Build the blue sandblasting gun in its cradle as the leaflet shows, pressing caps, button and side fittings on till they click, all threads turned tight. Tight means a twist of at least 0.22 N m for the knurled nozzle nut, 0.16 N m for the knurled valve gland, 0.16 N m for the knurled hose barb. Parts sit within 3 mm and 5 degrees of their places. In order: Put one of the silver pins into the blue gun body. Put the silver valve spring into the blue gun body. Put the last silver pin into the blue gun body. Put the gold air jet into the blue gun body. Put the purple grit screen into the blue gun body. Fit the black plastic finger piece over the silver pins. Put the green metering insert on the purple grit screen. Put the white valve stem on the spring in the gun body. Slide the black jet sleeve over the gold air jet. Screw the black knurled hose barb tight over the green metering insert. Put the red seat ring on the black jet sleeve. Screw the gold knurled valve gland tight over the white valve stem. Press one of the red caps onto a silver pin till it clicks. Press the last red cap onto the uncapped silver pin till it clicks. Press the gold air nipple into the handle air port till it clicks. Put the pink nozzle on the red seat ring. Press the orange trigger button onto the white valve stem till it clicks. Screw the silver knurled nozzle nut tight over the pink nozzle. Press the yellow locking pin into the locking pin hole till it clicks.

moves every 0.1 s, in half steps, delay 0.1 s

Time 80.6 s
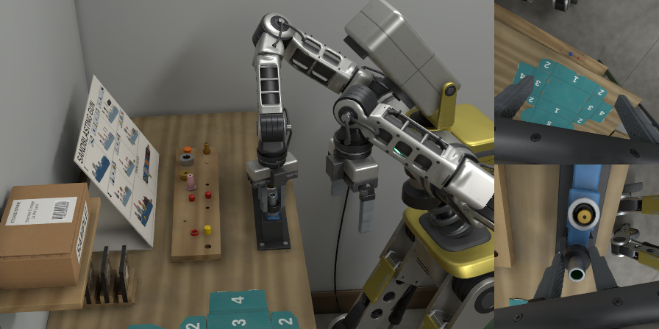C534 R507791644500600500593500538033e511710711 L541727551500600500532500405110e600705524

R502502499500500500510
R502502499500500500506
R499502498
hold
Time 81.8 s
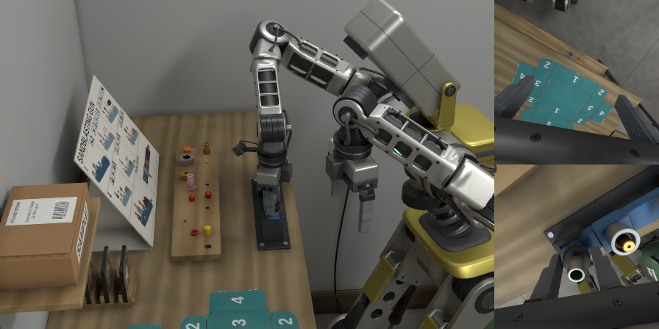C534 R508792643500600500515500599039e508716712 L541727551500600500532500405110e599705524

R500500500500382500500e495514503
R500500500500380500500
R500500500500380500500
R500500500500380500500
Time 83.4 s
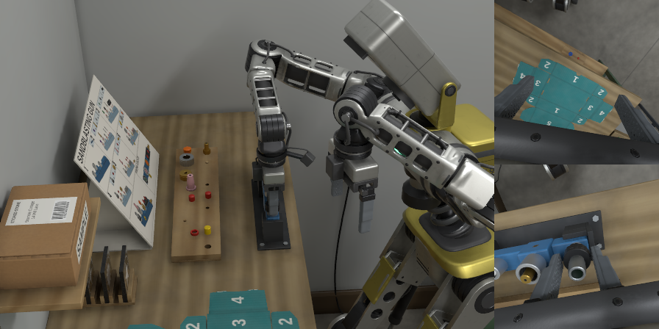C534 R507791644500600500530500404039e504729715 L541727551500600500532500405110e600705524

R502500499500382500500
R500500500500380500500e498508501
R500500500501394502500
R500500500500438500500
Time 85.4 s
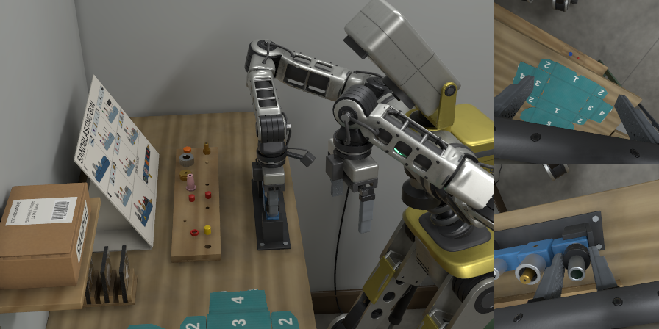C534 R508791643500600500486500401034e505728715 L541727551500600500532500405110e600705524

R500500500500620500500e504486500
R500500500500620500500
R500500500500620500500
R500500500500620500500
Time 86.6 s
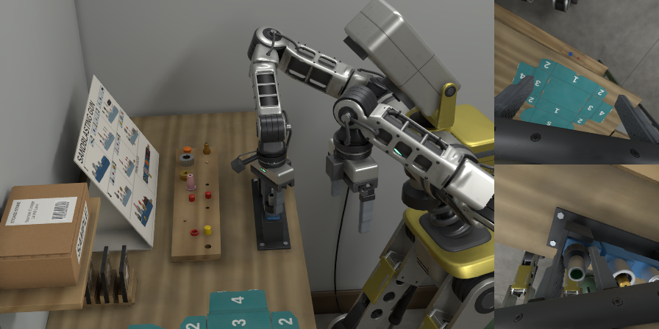C534 R508792643500600500453500588034e507720714 L541727551500600500532500405110e599705524

R500500500500620500500
R500500500500620500500
R500500500500620500500e509476492
R500500500500620500500
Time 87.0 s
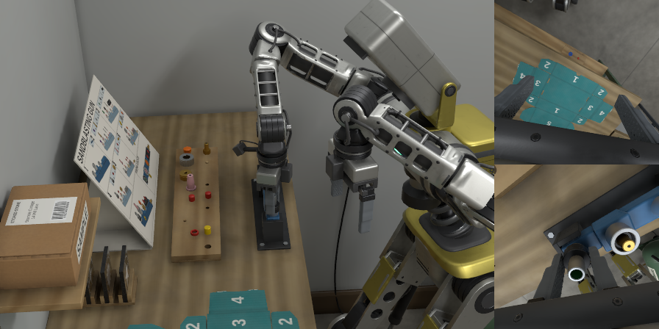C534 R508792643500600500547500588034e509715712 L541727551500600500532500405110e599705524

R500500500500620500500
R500500500500604500500
R500500500500562500500
hold
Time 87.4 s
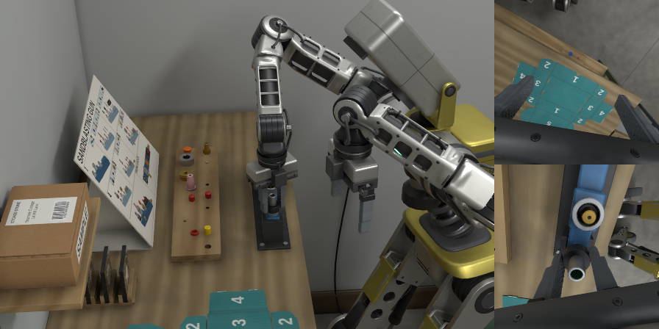C534 R508792643500600500593500538034e510711711 L541727551500600500532500405110e599705524

hold
R500500500500500500510
R500500500500500500506
hold
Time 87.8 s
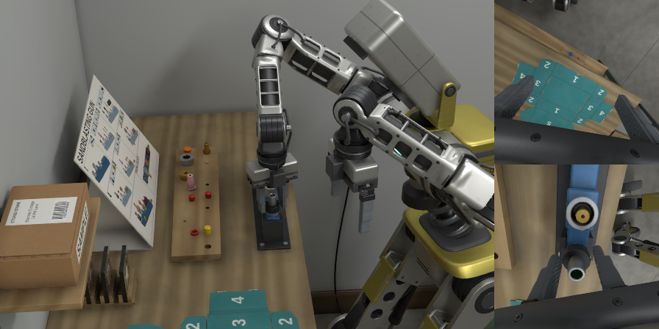C534 R508792643500600500593500536044e510711711 L541727551500600500532500405110e599705524

hold
R500500500500498500500
R500500500500464500500
R500500500500418500500e496510505
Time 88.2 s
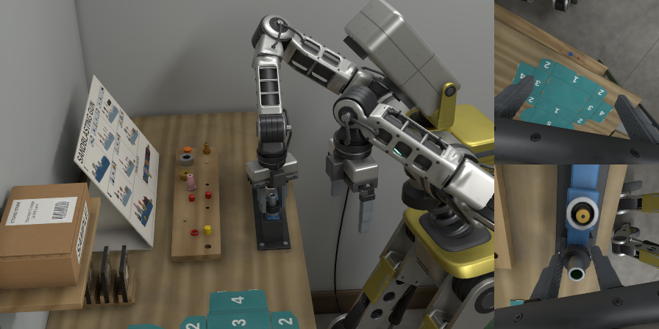C534 R508792643500600500592500539040e510711711 L541727551500600500532500405110e599705524

R500500500500390500500
R500500500500382500500
R500500500500380500500
R500500500500380500500e493518507
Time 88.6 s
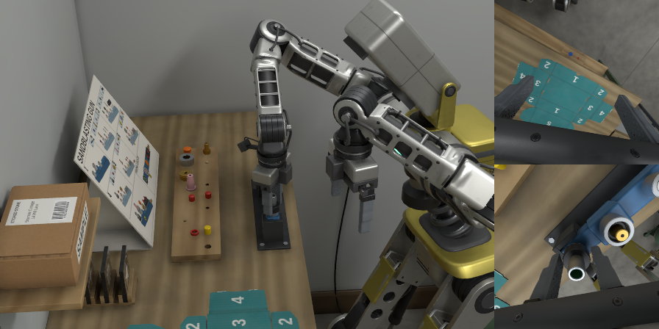C534 R508792643500600500527500596040e508716712 L541727551500600500532500405110e599705524

R501500502500380500500
R500500500500380500500
R500502500500380500500e495516503
R500500500500380500500
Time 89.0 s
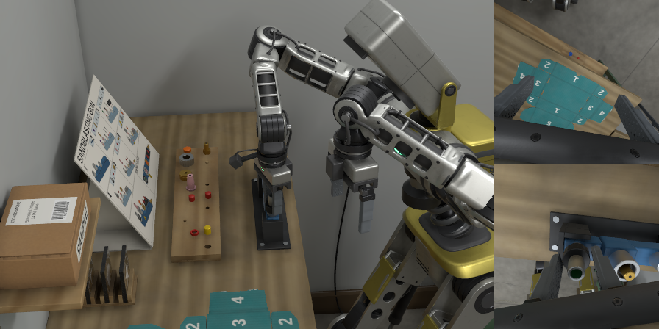C534 R508792643500600500443500582040e507720713 L541727551500600500532500405110e600705524

R500500500500380500500
R498500501500380500500
R498500501500382500500e498512504
R500500500500382500500
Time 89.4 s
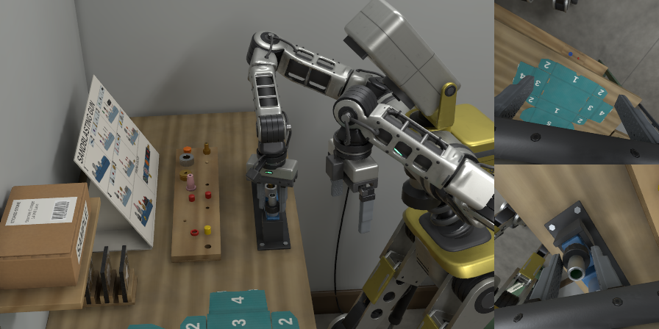C534 R507792644500600500400500509040e506723714 L541727551500600500532500405110e599705524

R502500499500380500500
R500500500500380500500e497512502
R500500500500380500500
R500500500500380500500
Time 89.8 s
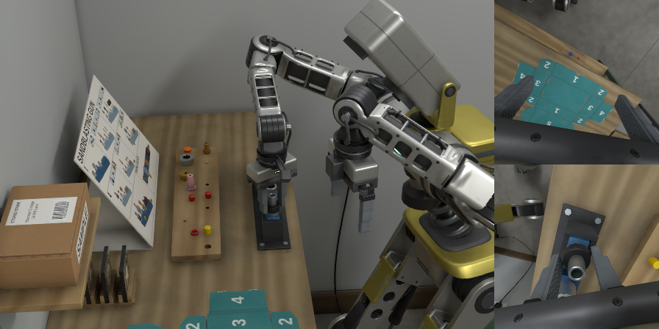C534 R507792643500600500429500430040e505726715 L541727551500600500532500405110e599705524

R500500500500380500500e497510499
R500500500500380500500
R499500498500380500500
R500502500500380500500
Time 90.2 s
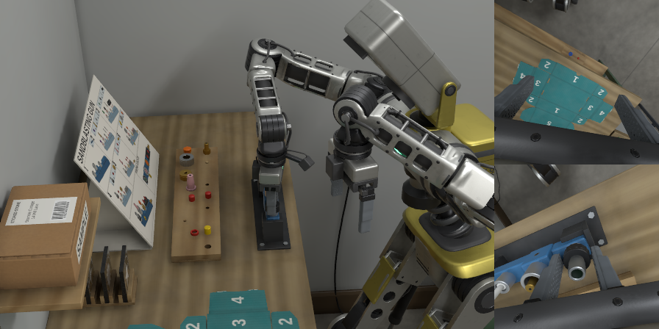C534 R508791643500600500498500400040e505728715 L541727551500600500532500405110e600705524

R500500500500380500500e499508498
R500500500500380500500
R500500500500380500500
R500500500500382500500e498508501
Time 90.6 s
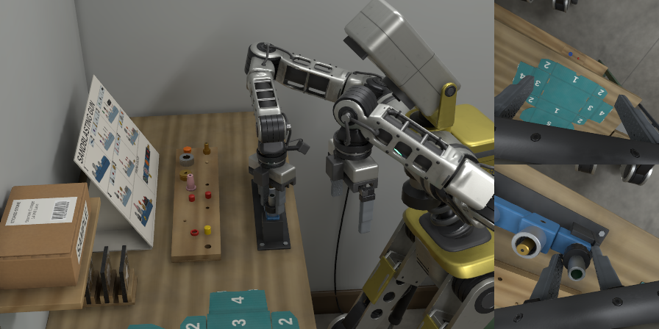C534 R508792643500600500582500443040e504731715 L541727551500600500532500405110e599705524

R500500500501416502500
R500500500501462502500
R500500500
hold
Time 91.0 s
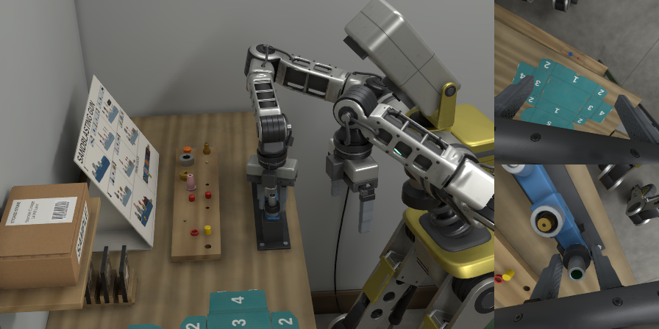C534 R507792643500600500597500478040e504732715 L541727551500600500532500405110e599705524

R500500500500500500482
hold
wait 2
R500500500500502500500
R500500500500536500500
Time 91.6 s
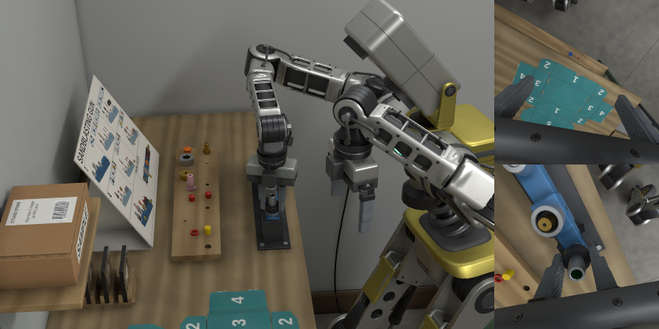C534 R507792643500600500597500478034e504732715 L541727551500600500532500405110e599705524

R500500500500582500500
R500500500500610500500e502488499
R500500500500618500500
R500500500500620500500
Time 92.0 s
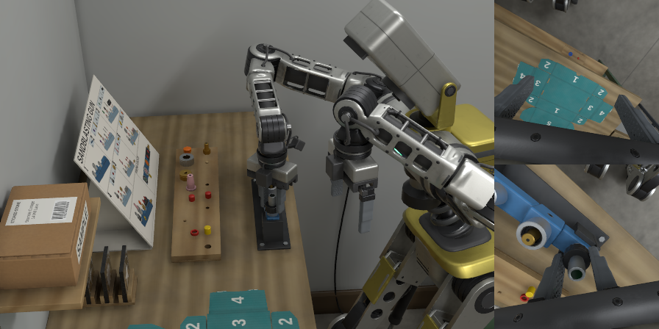C534 R507792643500600500568500427034e504730715 L541727551500600500532500405110e600705524

R500500500500620500500e503488501
R500500500500620500500
R500500500500620500500
R500500500500620500500e503486501
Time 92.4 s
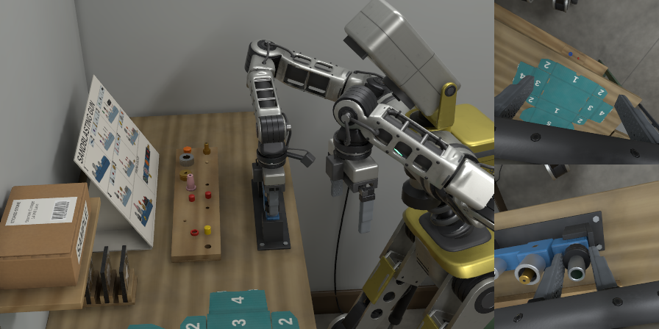C534 R508792643500600500487500401034e505728715 L541727551500600500532500405110e599705524

R500500500500620500500
R500500500500620500500
R500500500500620500500e504486500
R500500500500620500500
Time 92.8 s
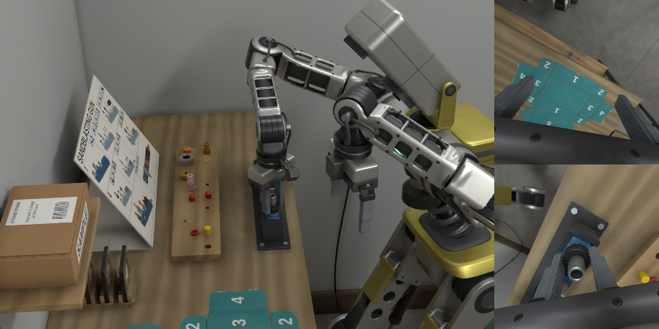C534 R508792643500600500422500437034e505726715 L541727551500600500532500405110e600705524

R501500502500620500500
R501500502500620500500e504484500
R501500502500620500500
R500500500500620500500
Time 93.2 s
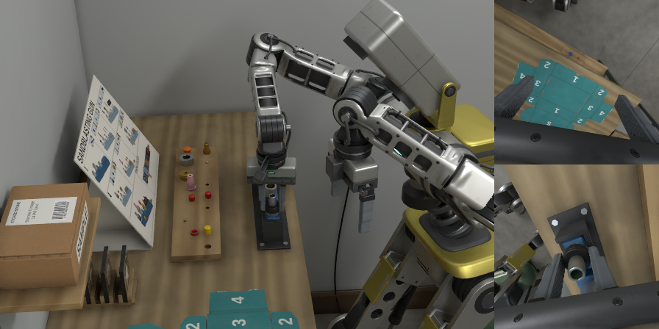C534 R508792643500600500402500519034e506723714 L541727551500600500532500405110e599705524

R500500500500620500500e506482494
R500500500500620500500
R500500500500620500500
R500500500500620500500
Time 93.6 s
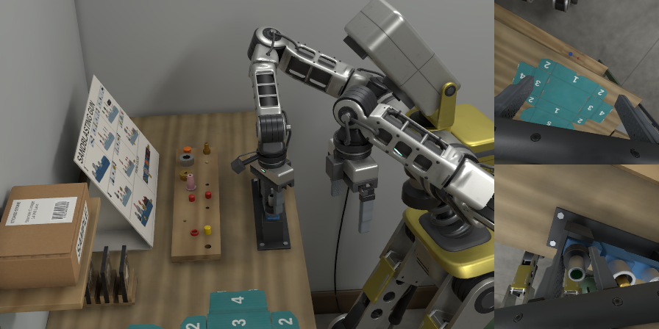C534 R507792643500600500462500592034e507719714 L541727551500600500532500405110e600705524

R500500500500620500500e507478493
R500500500500620500500
R500500500500620500500
R500500500500620500500
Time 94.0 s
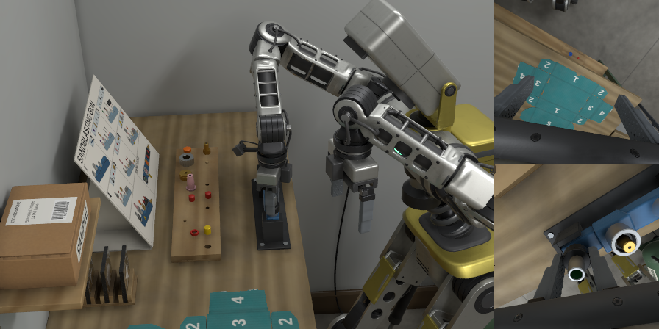C534 R507792643500600500546500589034e509715712 L541727551500600500532500405110e599705524

R500500500500618500500e510476489
R500500500500584500500
R500500500500538500500
hold
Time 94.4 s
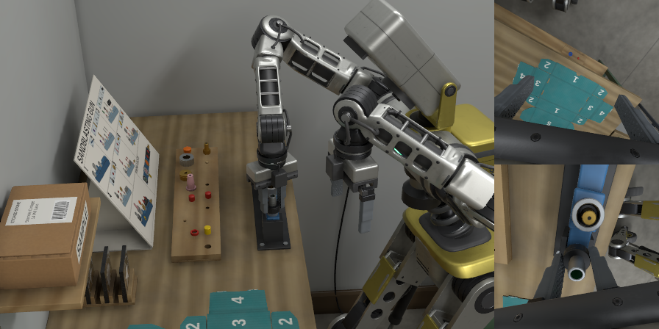C534 R508792643500600500591500541034e510711711 L541727551500600500532500405110e599705524

hold
R500500500500500500510
R500500500500500500506
hold
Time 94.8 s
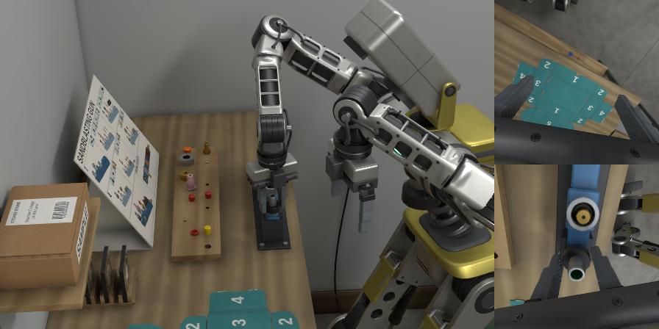C534 R508792643500600500593500537041e510711711 L541727551500600500532500405110e599705524

hold
hold
R500500500500468500500
R500500500500424500500
R500500500500396500500
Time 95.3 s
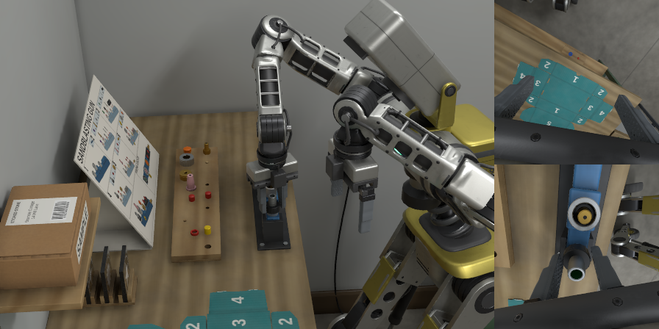C534 R508792643500600500586500551040e509713712 L541727551500600500532500405110e599705524

R500502500500390500500
R500500500500390500500e495514503
R500500500500388500500
R500500500500388500500
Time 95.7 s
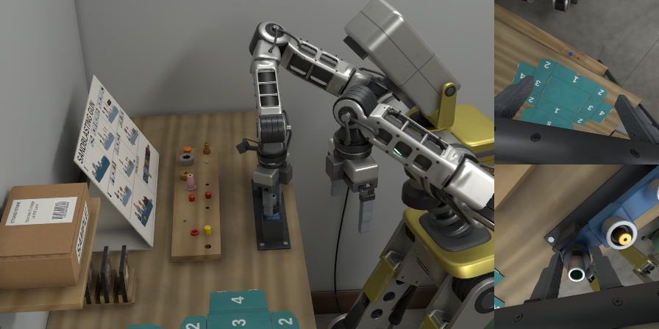C534 R508792643500600500523500597040e508717713 L541727551500600500532500405110e599705524

R500500500500388500500
R500500500500390500500e495512503
R500500500500390500500
R500500500500388500500
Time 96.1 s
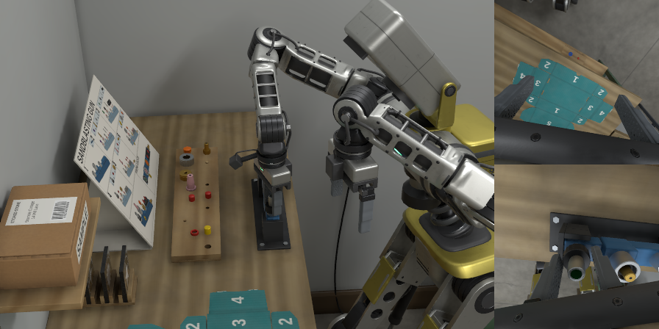C534 R508792643500600500445500584040e507720714 L541727551500600500532500405110e600705524

R500500500500388500500
R500500500500390500500e498512504
R500500500500390500500
R500500500500420500500
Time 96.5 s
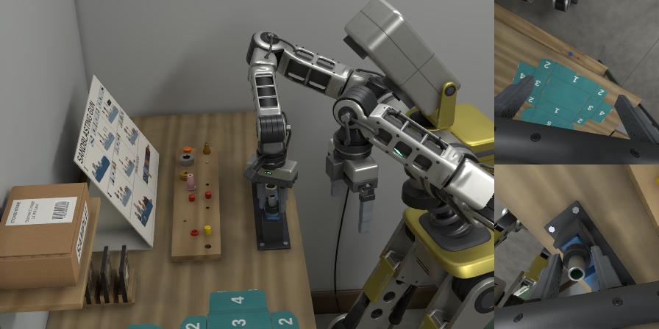C534 R508792644500600500404500527040e506723714 L541727551500600500532500405110e600705524

R500500500500464500500
hold
hold
R500500500500502500482
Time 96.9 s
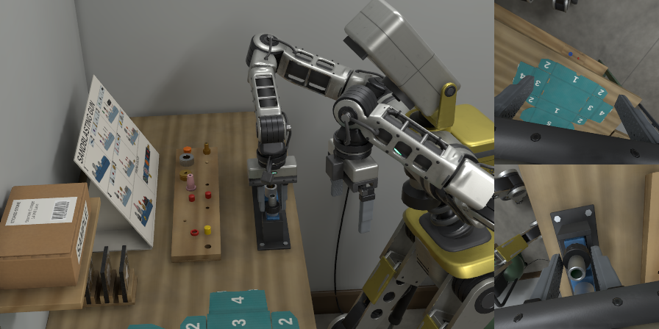C534 R508792643500600500400500492040e506724714 L541727551500600500532500405110e599705524

hold
R500500500500500500500
hold
R500500500500512500500
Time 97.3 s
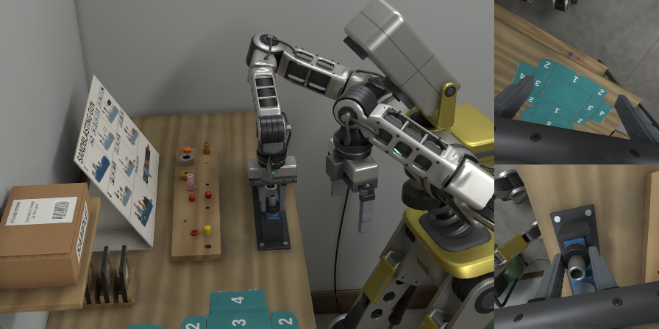C534 R508792643500600500400500492033e506724714 L541727551500600500532500405110e599705524

R500500500500552500500
R500500500500588500500e503484498
R500500500500602500500
R500500500500604500500
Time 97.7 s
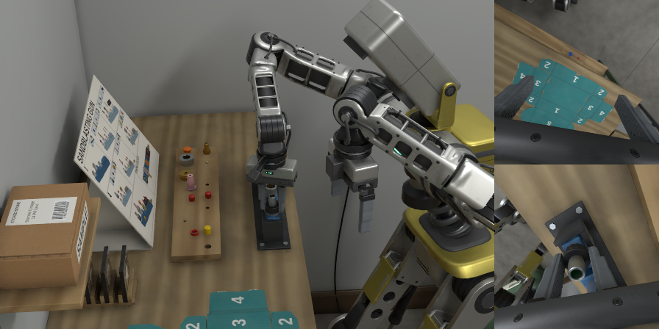C534 R508792643500600500410500543033e506722714 L541727551500600500532500405110e600705524

R500500500500606500500
R500500500500606500500e507482496
R500500500500606500500
R500500500500606500500
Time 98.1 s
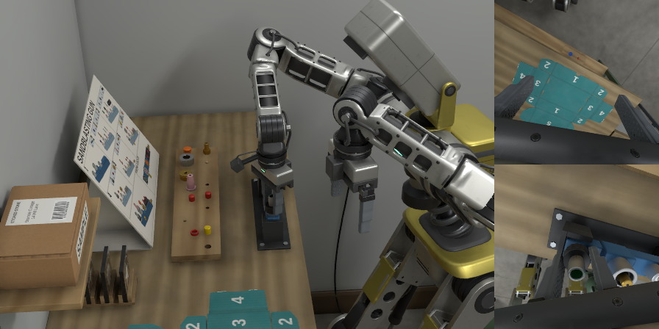C534 R508792643500600500457500590033e507720714 L541727551500600500532500405110e600705524

R500500500500606500500
R500500500500606500500e506480494
R500500500500608500500
R502500499500604500500
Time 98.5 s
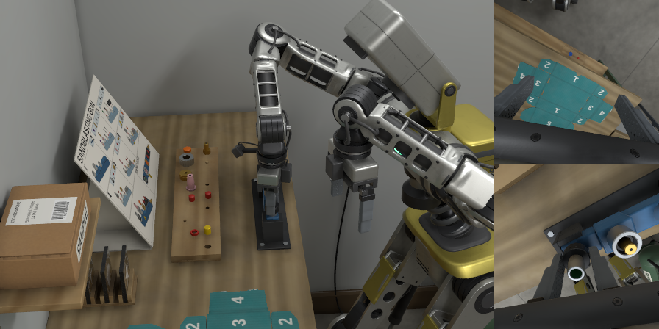C534 R508792643500600500539500592035e508716712 L541727551500600500532500405110e600705524

R500500500500584500500
R498500501500556500500
R499500503500532500500
hold
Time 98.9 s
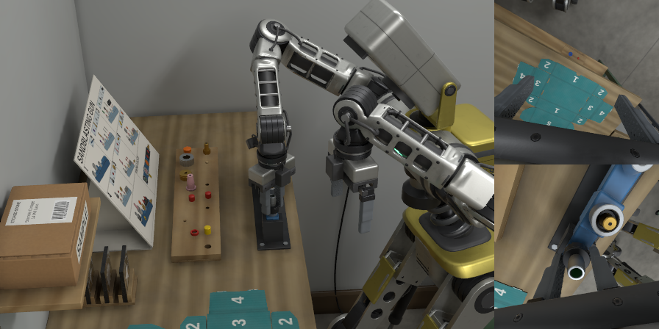C534 R507792643500600500572500569034e509714712 L541727551500600500532500405110e600705524

hold
hold
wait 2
R501500502500502500510
R501500502500502500507
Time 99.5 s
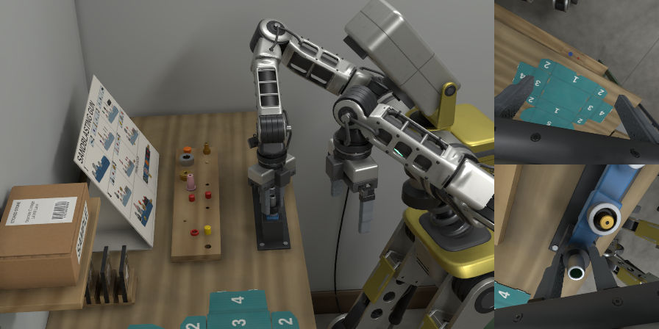C534 R507792643500600500574500568034e509714712 L541727551500600500532500405110e600705524

hold
hold
hold
R500492500
R500480500
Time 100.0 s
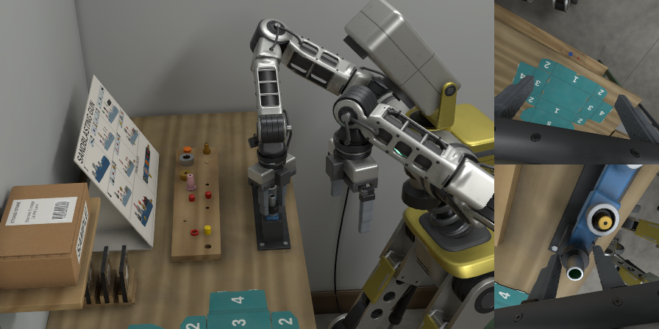C534 R508792643500600500574500567043e509714712 L541727551500600500532500405110e600705524

R500458500
R499436498
R494424499500496500500e521470508
R490424499502492499500
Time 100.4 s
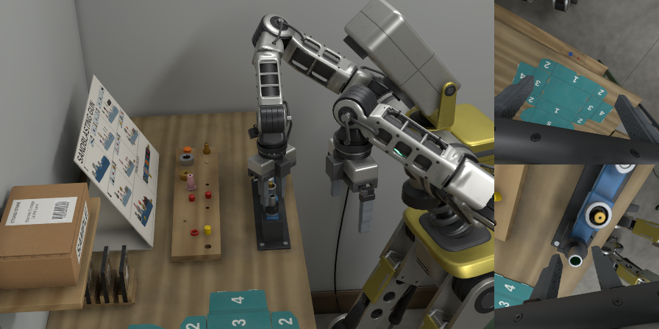C534 R507782643500600500574501567041e512709714 L541727551500600500532500405110e600705524

R474450500502480499500
R454482498500464500487
R431524499500446500500
R413552498500432500500
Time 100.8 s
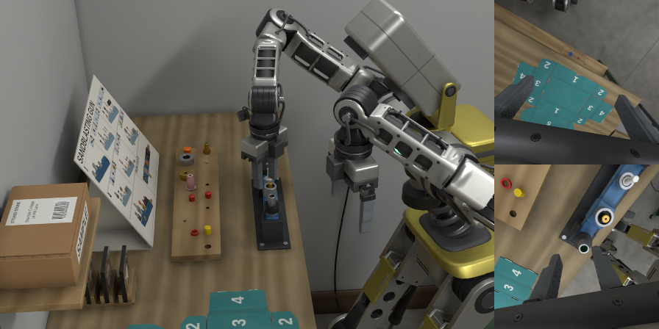C534 R500773643500600500559500580028e511711713 L541727551500600500532500405110e599705524

R405570496500426500500
R402574496498424501500
R402576496499422503500
R405576496499422503500e475550464
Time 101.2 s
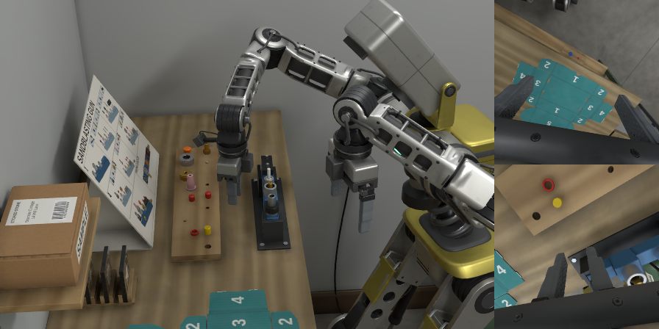C534 R480788642501600500510500600028e504723708 L541727551500600500532500405110e599705524

R412568496501430502500
R425558498501440502500
R447542498498456501500
R467526497498472501500
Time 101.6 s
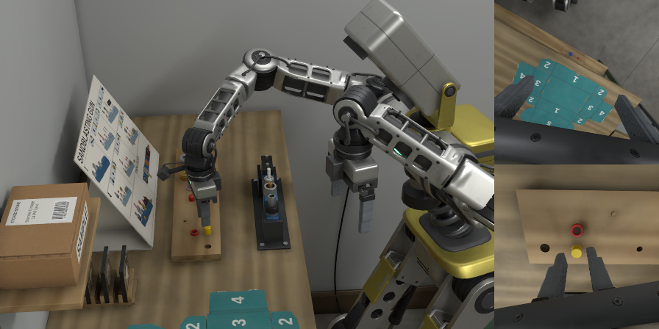C534 R463801642501600501463500593028e500732701 L541727551500600500532500405110e600705524

R485510498499486503500
R494504499
hold
hold
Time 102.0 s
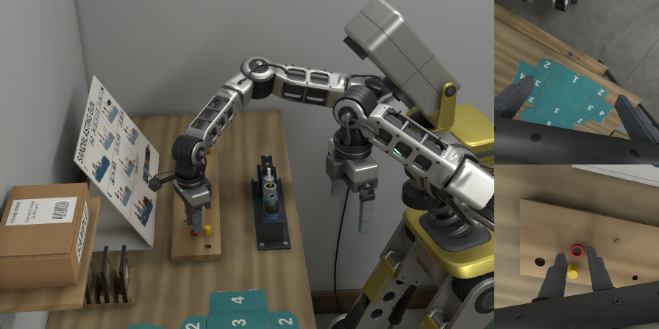C534 R460803642500600500455500589028e500734700 L541727551500600500532500405110e599705524

R500510500
R497520499
R498520501
R500514500
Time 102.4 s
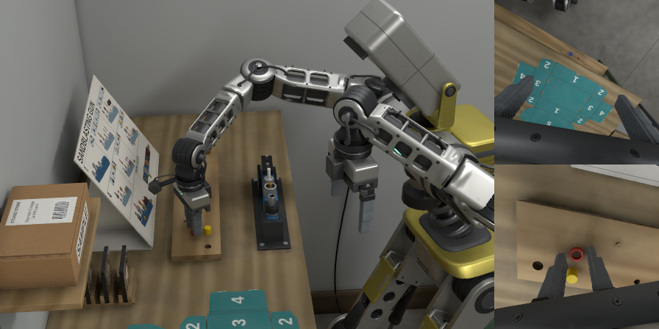C534 R460806642500600500455500589028e500735700 L541727551500600500532500405110e599705524

hold
R500502500500500500487
hold
hold
